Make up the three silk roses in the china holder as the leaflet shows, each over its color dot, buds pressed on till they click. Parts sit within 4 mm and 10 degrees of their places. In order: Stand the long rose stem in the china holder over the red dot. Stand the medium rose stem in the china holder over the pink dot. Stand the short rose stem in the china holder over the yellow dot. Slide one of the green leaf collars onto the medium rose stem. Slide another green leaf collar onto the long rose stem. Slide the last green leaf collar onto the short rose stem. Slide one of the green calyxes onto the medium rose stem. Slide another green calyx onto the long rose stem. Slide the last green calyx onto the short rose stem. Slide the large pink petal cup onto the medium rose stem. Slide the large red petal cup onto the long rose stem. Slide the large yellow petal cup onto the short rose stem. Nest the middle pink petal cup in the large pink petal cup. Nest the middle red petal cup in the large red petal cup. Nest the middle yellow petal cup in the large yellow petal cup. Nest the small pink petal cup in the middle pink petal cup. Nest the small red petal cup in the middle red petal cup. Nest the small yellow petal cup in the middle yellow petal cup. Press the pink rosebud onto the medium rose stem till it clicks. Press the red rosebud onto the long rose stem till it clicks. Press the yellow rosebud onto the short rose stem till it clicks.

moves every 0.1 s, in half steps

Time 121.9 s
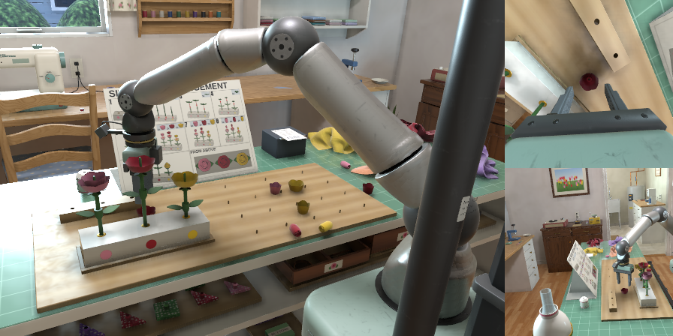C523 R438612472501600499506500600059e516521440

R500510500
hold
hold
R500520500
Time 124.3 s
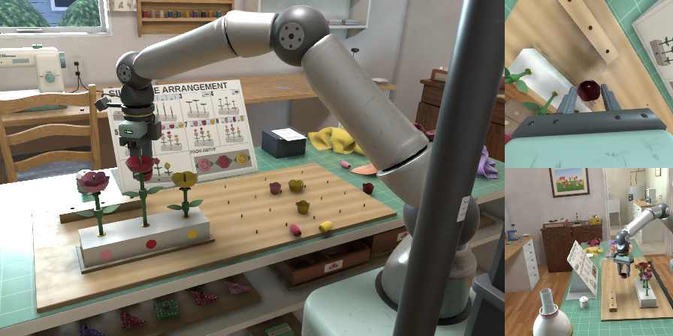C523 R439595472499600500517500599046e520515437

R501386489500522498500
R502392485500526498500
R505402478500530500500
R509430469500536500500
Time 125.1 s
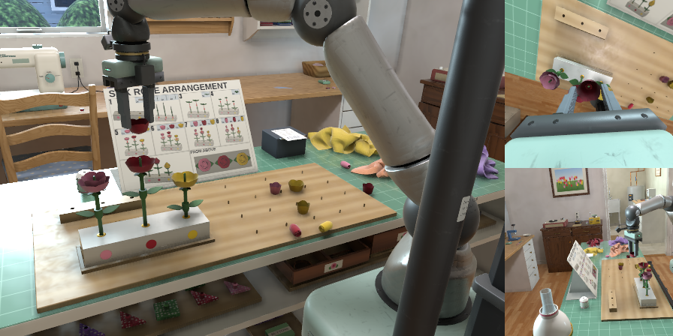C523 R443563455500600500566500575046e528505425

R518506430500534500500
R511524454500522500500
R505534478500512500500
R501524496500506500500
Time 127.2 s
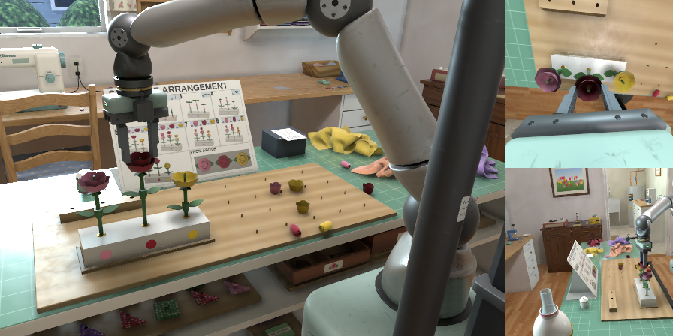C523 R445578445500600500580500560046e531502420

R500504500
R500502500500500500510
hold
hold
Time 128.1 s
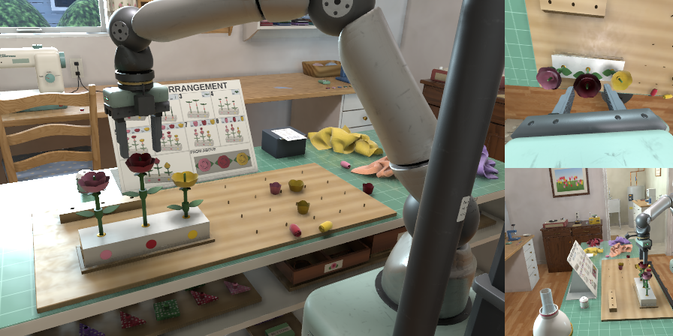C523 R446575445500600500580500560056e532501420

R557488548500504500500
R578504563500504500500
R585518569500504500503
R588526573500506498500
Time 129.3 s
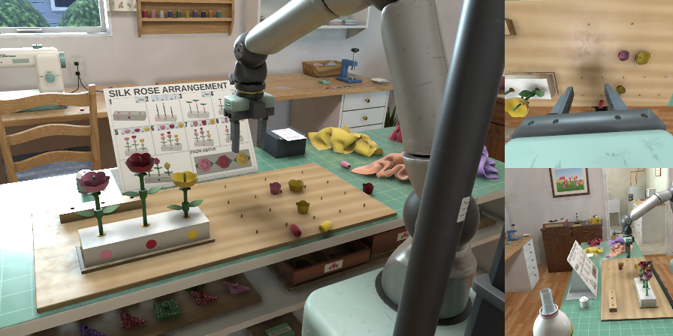C523 R501588490499600500585501552059e555493427

R588534571501506498500
R585534569500504498500
R580538567500504500500
R573542560500504500500
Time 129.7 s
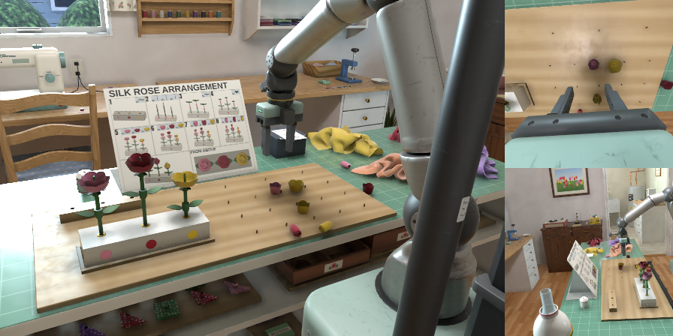C523 R520596506500600500587500549059e556495434

R565550554500504500500
R554558544502504500500
R541562533502504500500
R523558519
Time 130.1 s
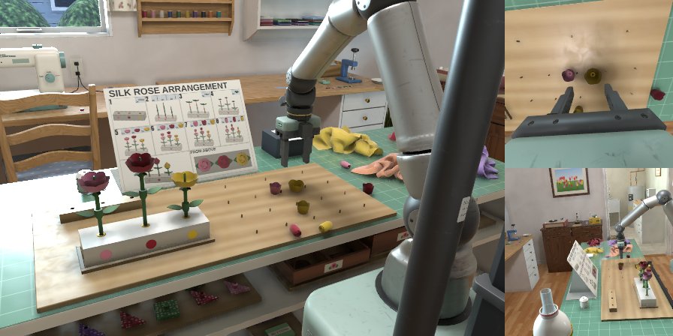C523 R532608515500600500589500546059e555499444

R511548510
R502526501
hold
R500500500
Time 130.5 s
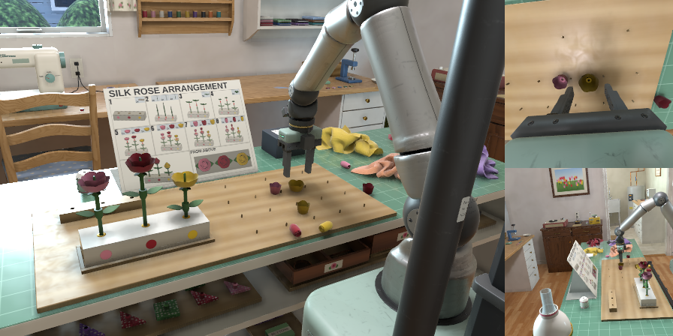C523 R533615517500600500589500546059e553502447

hold
R500504500
R500522500
R499540502
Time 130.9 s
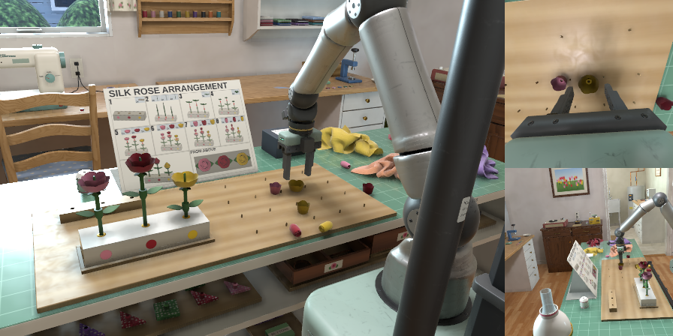C523 R533618517500600500589500546059e553502448

R499540502
R500528500500500500497
R500514500
R500504500500500500497
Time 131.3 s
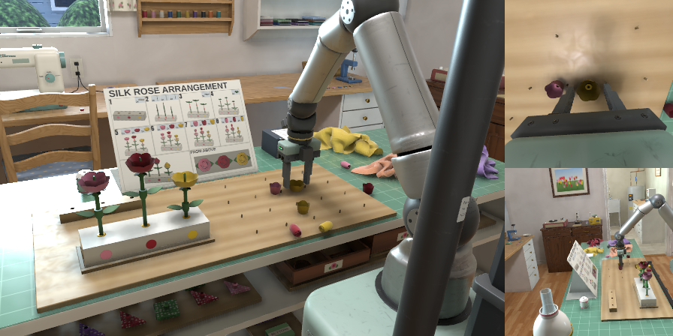C523 R533623517500600500589500546053e551505452

hold
R500500500500500500497
hold
R498500500500500500497
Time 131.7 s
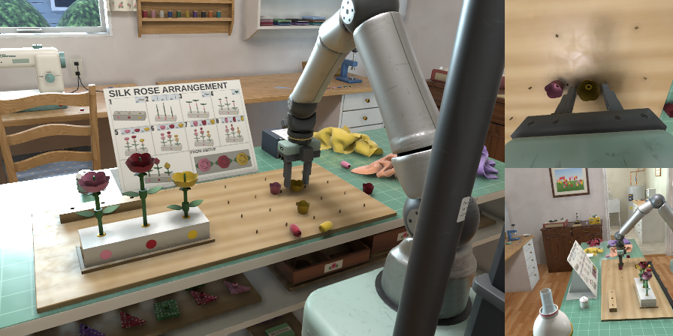C523 R533623517500600500589500546047e551505452

hold
R500500500500500500497
hold
R500496500
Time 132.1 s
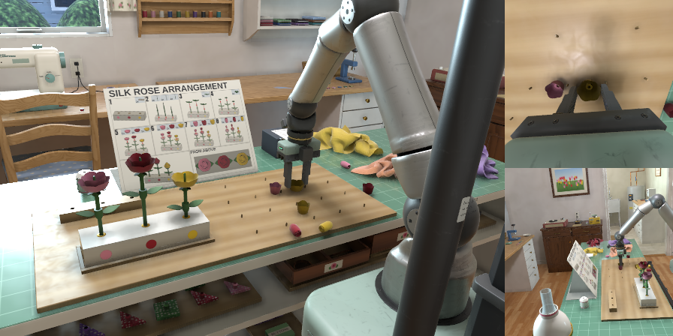C523 R533623517500600500589500546046e551505452

R498474499
R492450494
R470434472500496500500
R444432448500494500500
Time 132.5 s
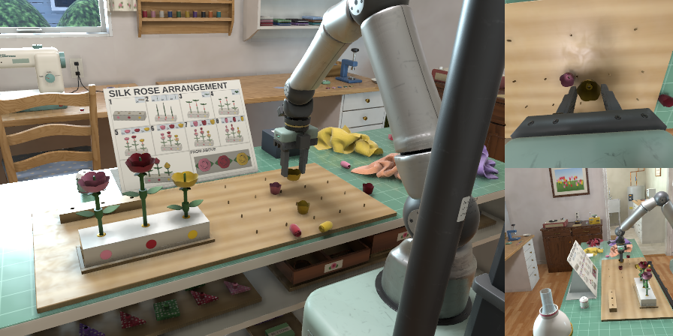C523 R528612513500600500588500547046e553501446

R425438432500492500500
R418446426500492500500
R414452420500492500500
R414456418498490500500
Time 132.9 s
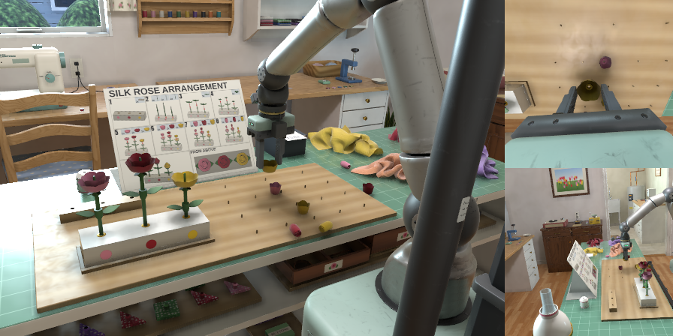C523 R510600496500600501585500553046e554495433

R414458420498490499500
R412456421500492500500
R412454421500492500500
R414456420498492500500
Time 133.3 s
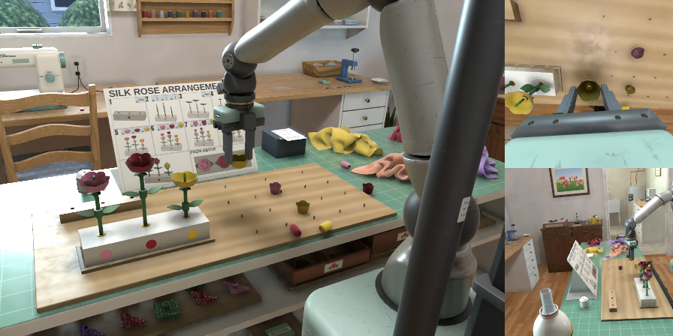C523 R491590478500600500581499558046e553494425

R412458421498490500500
R412458421500490500500
R418464426500492500500
R426472434500494500500
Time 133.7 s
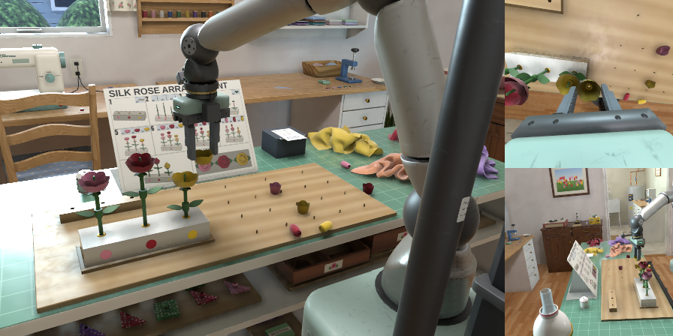C523 R472582461500600500577499563046e549494421

R444488448498494500500
R463502466
R482504484500498502500
hold
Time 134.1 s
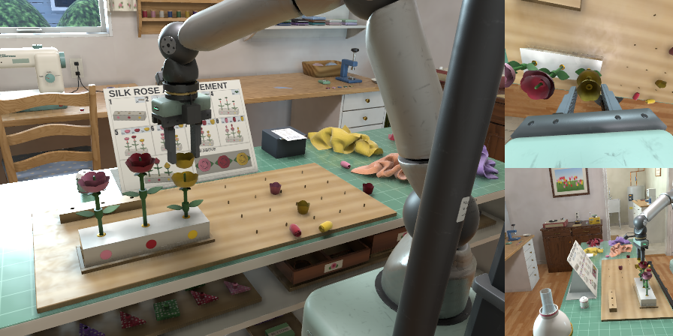C523 R465581455500600500576500565046e544496420

R500500500
hold
hold
hold
R500510500
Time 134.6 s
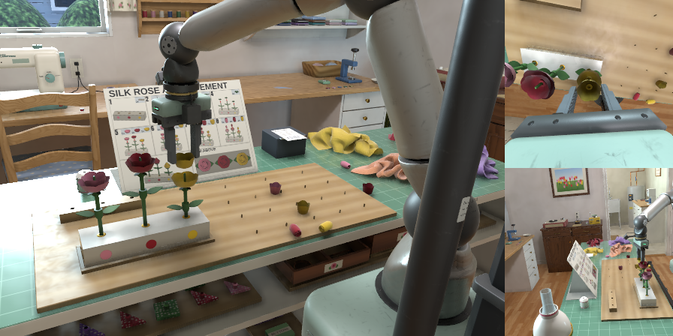C523 R465581455500600500576500565046e544496420

R502520500
R500524500
R500518500
R500510500
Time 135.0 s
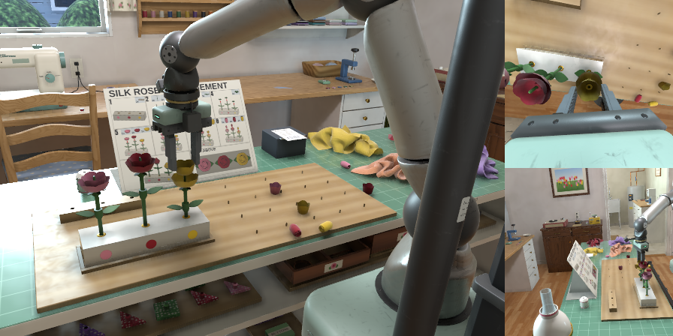C523 R465586455500600500576500565046e543496421

R500504500
hold
hold
R500514500
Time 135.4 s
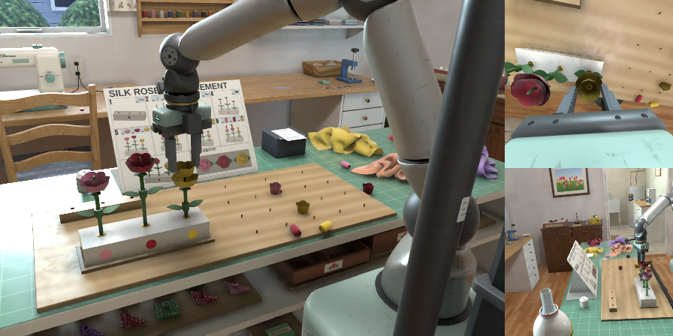C523 R465586455500600500576500565046e543496421

R500526500
R500522500
R500512500
hold
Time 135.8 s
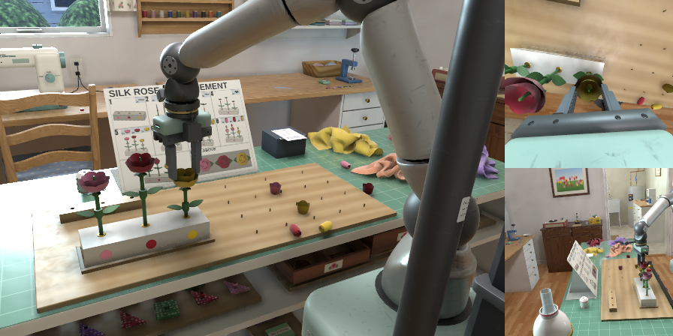C523 R465591455500600500576500565046e542497421

R500502500500500500510
hold
hold
hold
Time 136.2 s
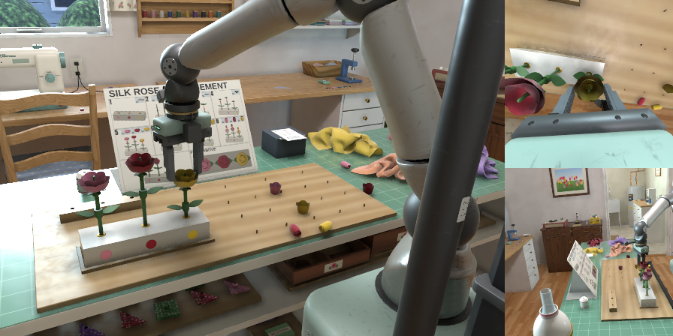C523 R465591455500600500576500565056e542497421

R500496500
R502476501
R509458510500502500500
R529464532500504500500
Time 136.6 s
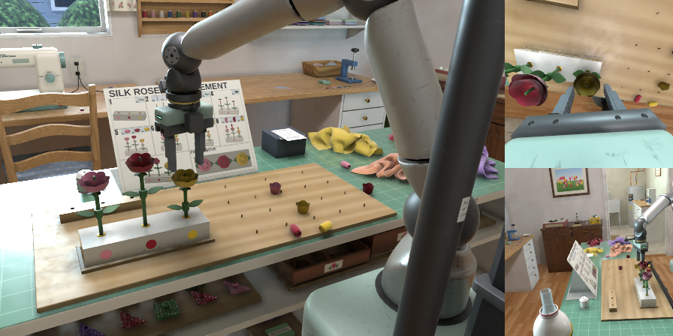C523 R467585456500600500576500565056e544496421

R551484555500506500497
R567504572500508500500
R576518580500510498497
R579524585500510498500e514498515
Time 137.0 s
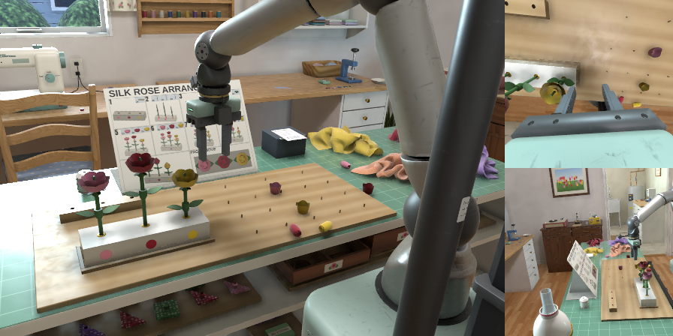C523 R482586473500600500580500560050e550494423

R578526584500510500497e510500516
R577528584500508500500
R579528585500510500500
R579528585500510500500
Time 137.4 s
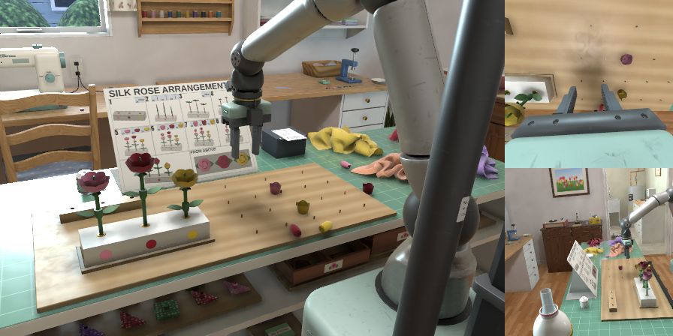C523 R497592489500600500584500554047e552495428

R578530582502510500500
R571538577502510500500
R562546567500508500497
R548558552500506500497
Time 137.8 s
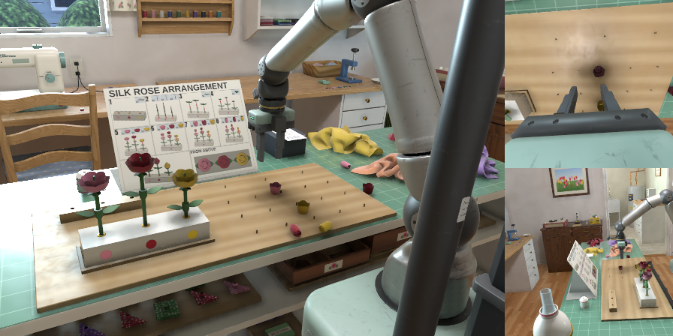C523 R514602508500600500588500548044e551498437

R534566537500506500500
R519560520502504500500
R509550510502502500500
R502526501
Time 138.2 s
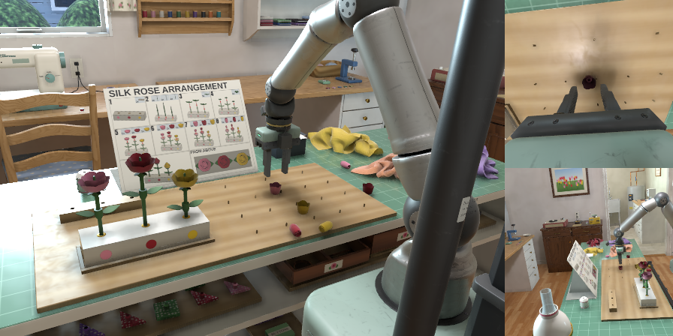C523 R518614512500600500589500546044e549502445

R500508500
hold
R500500500
R500504500
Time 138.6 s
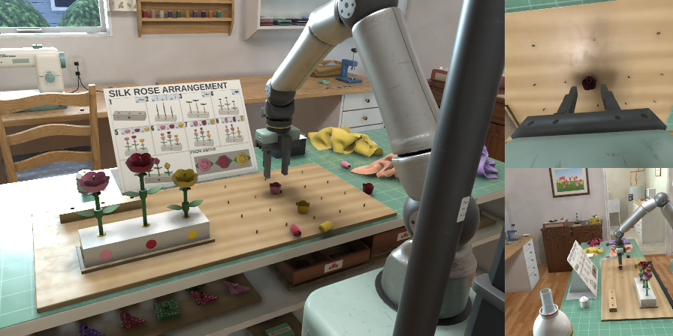C523 R518614512500600500589500546044e548502445

R500522500
R500540500
R500540500
R500528500500502500497
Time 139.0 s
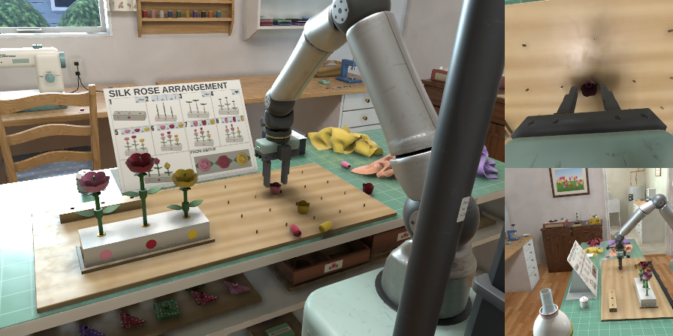C523 R518622512500600500589500546043e546504448

R500514500
R500506500500500500497
hold
R500500500500500500497
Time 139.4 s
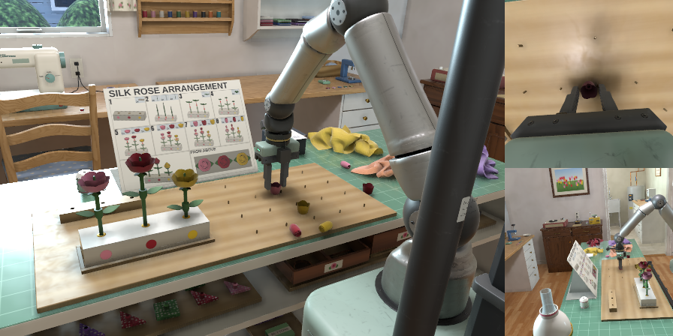C523 R518623512500600500589500545035e546505449

hold
R500500500500500500497
hold
R500500500500500500497
hold
R500496500
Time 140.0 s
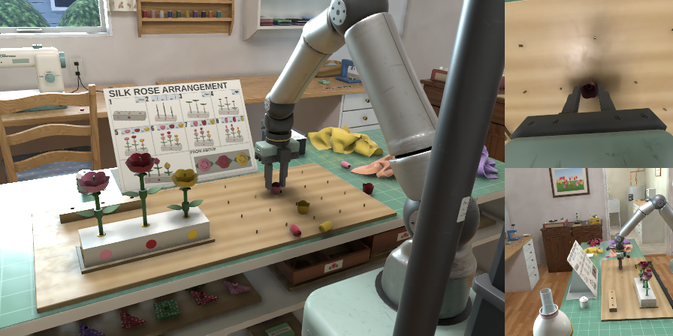C523 R518623512500600500589500545033e546505449

R498474500
R498448499
R492420492500498500500
R482402484500496500500
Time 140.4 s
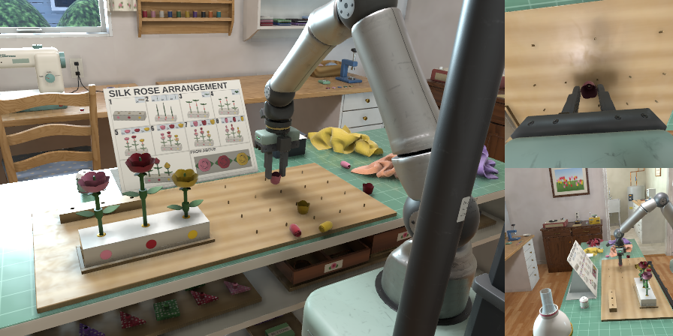C523 R517612511500600500589500546033e549501444

R464400470500494500500
R446408458500492500500
R433424445500492498500
R424438436498492499500
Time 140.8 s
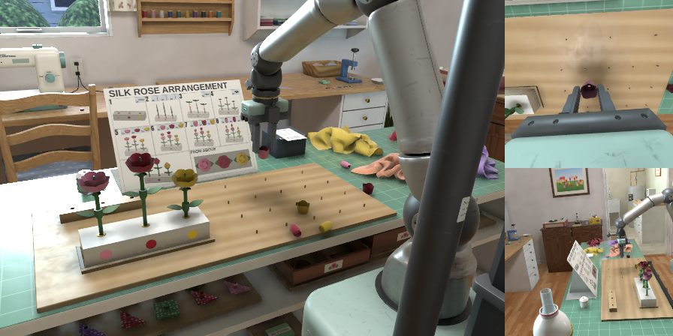C523 R508594504500600501587500550033e552496433

R417452430498492500500
R414462429500492500500
R409466426500490500500
R409468426500490500500
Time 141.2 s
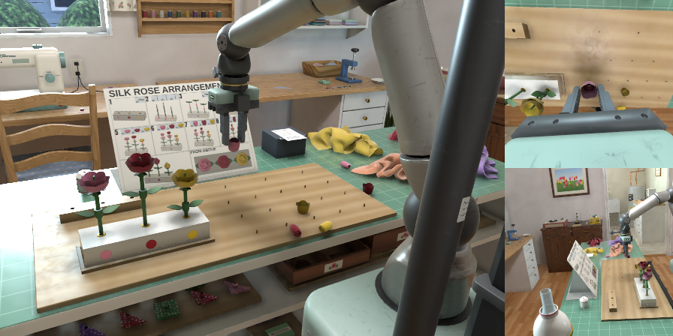C523 R487582486500600500583500556033e550495427

R412468427500492500500
R411468425498492500500
R412468427498492500500
R412468427500492500500
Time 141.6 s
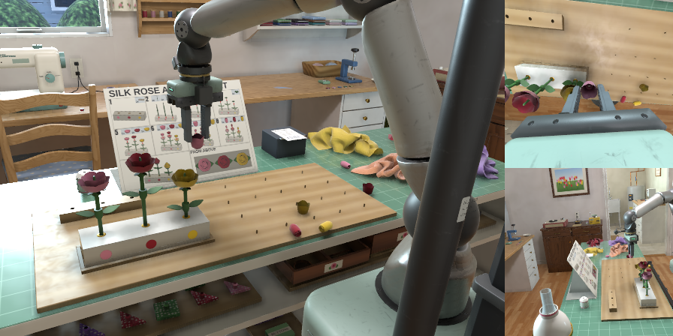C523 R467575470500600500579500561033e543497424

R412468427500492502500e454518482
R411468425500492502500
R411470425500492500500
R412474429500492500500
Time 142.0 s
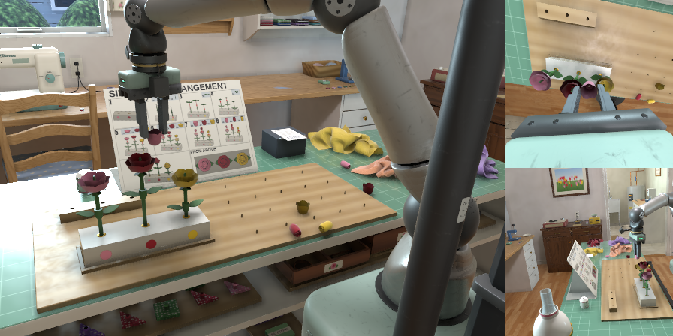C523 R448568453500600500575500566033e532502421

R415482432498492500500
R420490435498492500500
R430512441500492500500
R442532450500492502500
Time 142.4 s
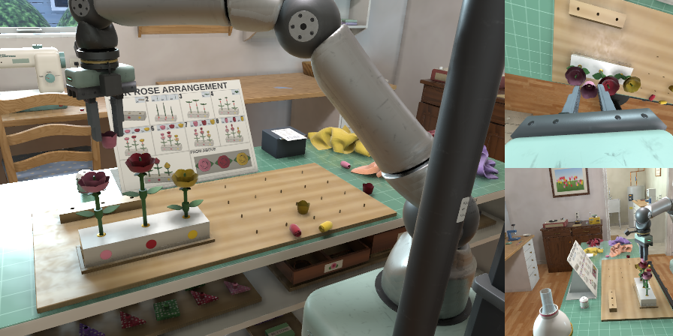C523 R432565440500600500572500570033e518511419

R462542470
R483542488500498500500
R495528495
hold
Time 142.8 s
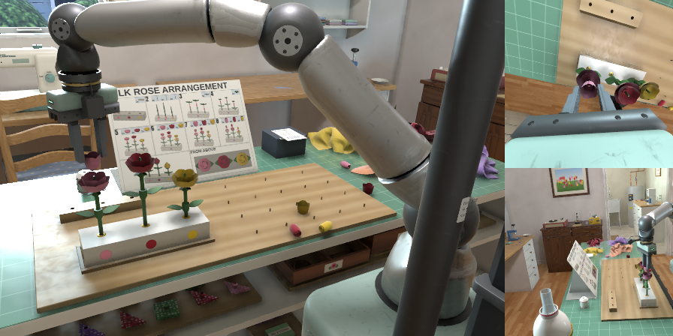C523 R425574434501600500569499572033e514515418

hold
hold
R500510500
R500522498
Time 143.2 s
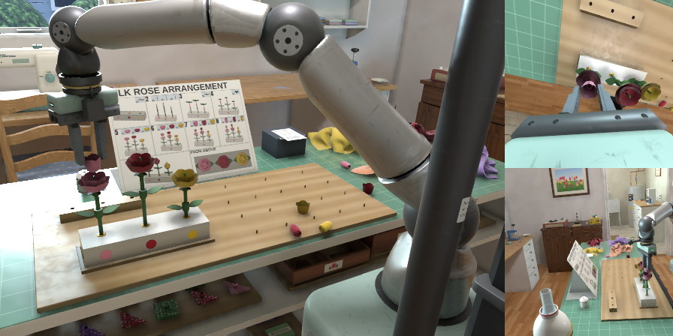C523 R425575434500600500569500572033e514515418

R500524498
R500518500
R500510500
hold
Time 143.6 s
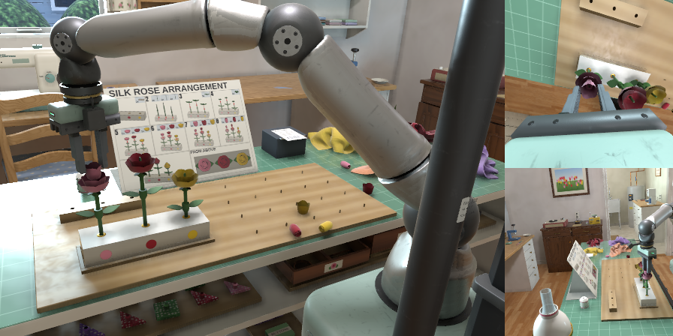C523 R425579434500600500569500572033e514515418

hold
R502508500
R502516501
R500514502
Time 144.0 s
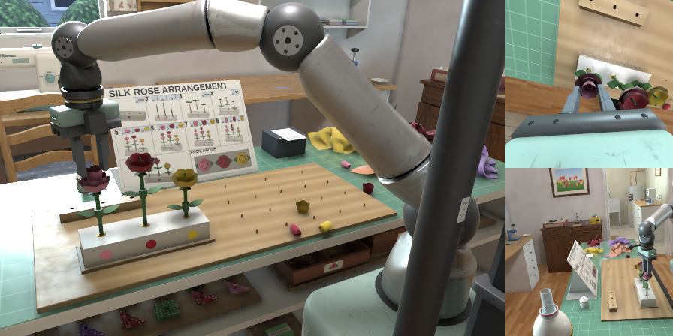C523 R425581434500600500569500572033e514515418

R498508500
hold
R500500500500500500510
hold
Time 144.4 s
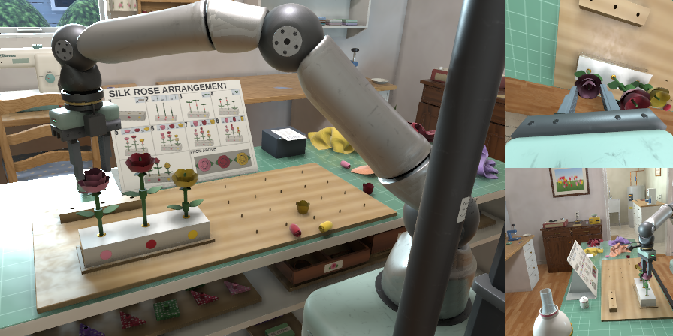C523 R425582434500600500569500572043e514515418

hold
hold
R502496500
R504474501
R510450506
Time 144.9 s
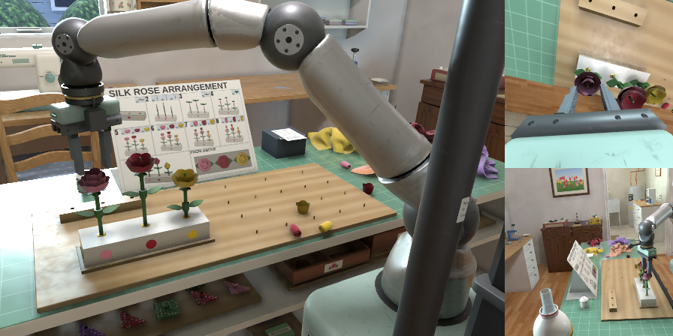C523 R426578435500600500569500572043e514515418

R536446520
R567456537
R591474550500502500500
R600494555
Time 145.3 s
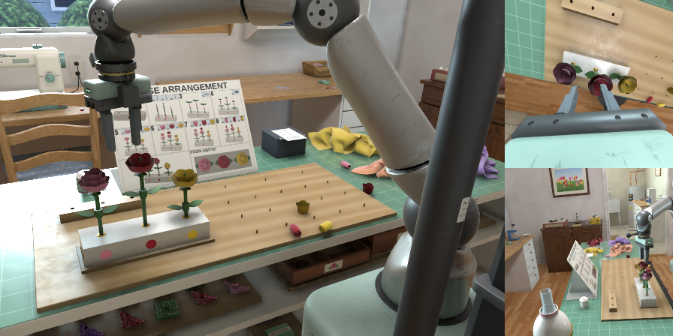C523 R442570443500600500570500571043e526505419

R605506556500502500500
R605512556500502500503
R605518556
R605522556
